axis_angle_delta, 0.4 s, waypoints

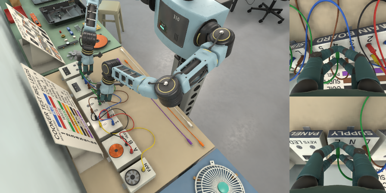R 492 -255 88, 31 0 -95, -1 100 0, 0, tips 18 -4 133, 19 8 133, -19 11 131, -19 -10 131. L 490 -28 89, 30 -7 -95, 23 97 0, 0, tips 18 5 130, 19 -4 130, -19 -8 131, -19 8 131. Base. Camera 663 572 912, -36 -48 -80, -83 55 4

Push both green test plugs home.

right position: 0.0 -0.1 -1.1; rotation: 0.32 0.95 0.06 0.1; gripper: 0.0; thumb: 0.0 1.3 -0.8; index: 0.0 -1.9 -1.1; middle: 0.0 -1.8 -0.8; ring: 0.0 1.9 -0.9
left position: 0.0 0.0 -1.2; rotation: 0.59 0.79 0.17 0.2; thumb: 0.0 -1.8 -1.1; index: 0.0 2.8 -2.1; middle: 0.0 3.1 -2.1; ring: 0.0 -3.1 -2.1
base: 0.0 0.0 0.0
